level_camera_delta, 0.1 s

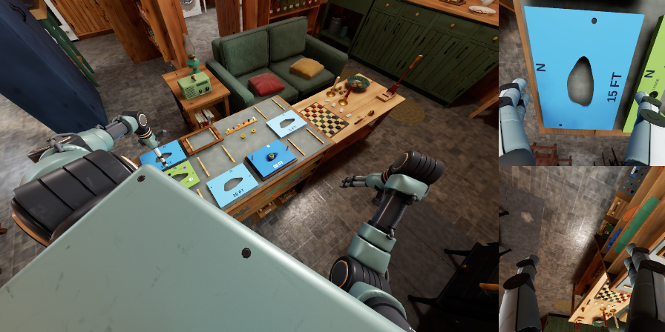R 428 580 242, 8 99 13, -85 0 53, 126, tips 0 -75 146, 12 74 147, -12 74 147. L -464 707 511, 0 100 0, 56 0 -83, 126, tips 0 86 139, 12 -85 140, -12 -85 140. Base. Head 32 58. Camera 757, 0 85 53, 100 0 0

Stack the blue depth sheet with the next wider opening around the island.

R500500500500500500500t500500500i500500500m500500500 L500505500500500501500t500500500i500500500m500500500 B500500500
